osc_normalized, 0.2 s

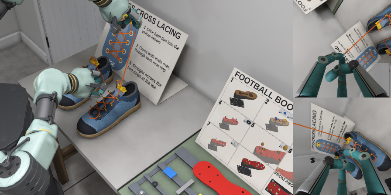R 506 -5 229, 55 62 -55, -56 -22 -80, 18, tips 0 24 114, 12 6 146, -11 7 147. L 629 70 384, 57 25 -78, -72 -32 -62, 10, tips 0 -28 100, 5 -3 145, -4 -3 145. Base. Camera 533 -887 1000, 10 71 -70, 99 -14 0

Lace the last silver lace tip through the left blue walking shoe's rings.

[0.000, 0.000, 0.000, 0.000, 0.000, 0.000, 0.74, 0.000, 0.000, 0.000, 0.000, 0.000, 0.000, 0.000, 0.000, 0.000, -0.001, 0.002, 0.075, 0.010, -0.018, 0.001, 0.70, 0.000, 0.000, 0.000, 0.000, 0.000, 0.000, 0.000, 0.000, 0.000, 0.000, 0.000, 0.000]
